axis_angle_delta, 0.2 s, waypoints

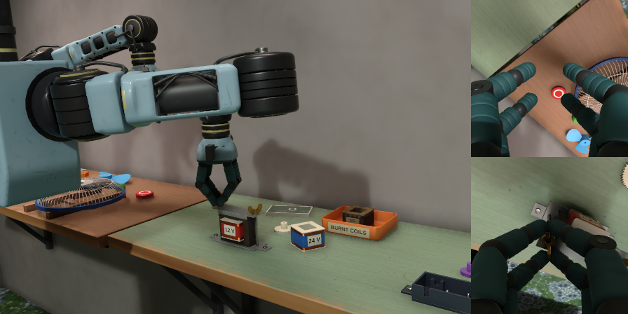R 393 -198 93, 0 1 -100, 42 -91 -1, 0, tips 19 -9 131, 19 5 131, -19 7 131, -19 -7 130. L 440 80 256, 0 0 -100, -79 61 0, 26, tips 19 21 131, 19 -21 131, -19 -21 131, -19 21 131. Base. Camera -332 -894 367, 73 65 -18, 65 -75 -6

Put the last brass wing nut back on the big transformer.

right position: -0.1 0.0 0.1; thumb: 0.0 0.1 0.0; index: 0.0 -0.1 -0.1; middle: 0.0 -0.2 -0.1; ring: 0.0 0.1 -0.1
left position: 0.0 0.0 0.0; rotation: -0.22 0.35 -0.91 0.1; thumb: 0.0 0.0 0.0; index: 0.0 0.0 0.0; middle: 0.0 0.0 0.0; ring: 0.0 0.0 0.0
base: 0.0 0.0 0.0
